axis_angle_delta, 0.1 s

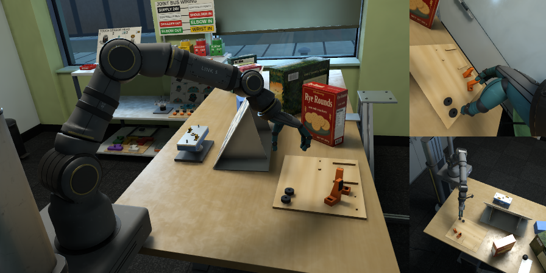R 400 -432 166, 0 0 -100, 22 -98 0, 63, tips 13 1 105, 20 76 105, 5 79 105. Base. Camera -431 -480 586, 86 30 -41, 29 -95 -9

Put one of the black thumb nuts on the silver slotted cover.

position: 0.2 0.0 -7.1; gripper: 4.3; thumb: 0.0 1.2 0.0; index: 0.0 -1.1 0.0; middle: 0.0 -1.2 0.0
base: 0.0 0.0 0.0
